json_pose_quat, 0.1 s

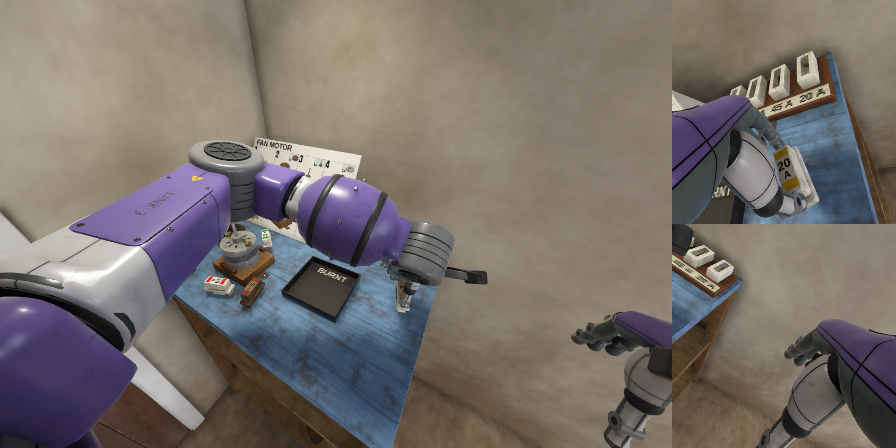R 434 -162 983, 0 0 -100, 100 0 0, 96, tips 15 -12 123, 21 106 124, 4 106 125, -13 107 122. L 530 90 887, 0 -1 -100, -92 -38 1, 32, tips 15 -14 124, 16 -78 125, 6 -43 68, -10 -40 60. Base. Head 31 35. Camera 175 46 1286, 70 43 -57, 52 -85 0
{"right": {"position": [0.434, -0.162, 0.983], "rotation": [0.001, -0.707, -0.707, 0.001], "gripper": 0.096, "thumb": [0.015, -0.012, 0.123], "index": [0.021, 0.106, 0.124], "middle": [0.004, 0.106, 0.125], "ring": [-0.013, 0.107, 0.122]}, "left": {"position": [0.530, 0.090, 0.887], "rotation": [0.003, 0.831, -0.557, 0.000], "gripper": 0.032, "thumb": [0.015, -0.014, 0.124], "index": [0.016, -0.078, 0.125], "middle": [0.006, -0.043, 0.068], "ring": [-0.010, -0.040, 0.060]}, "base": [0.000, 0.000, 0.000], "head": [0.547, 0.603]}

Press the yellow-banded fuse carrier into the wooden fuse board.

{"left": {"position": [0.546, 0.089, 0.930], "rotation": [0.003, 0.814, -0.581, 0.000], "gripper": 0.017, "thumb": [0.017, -0.040, 0.119], "index": [0.018, -0.053, 0.120], "middle": [0.006, -0.043, 0.065], "ring": [-0.010, -0.041, 0.058]}}
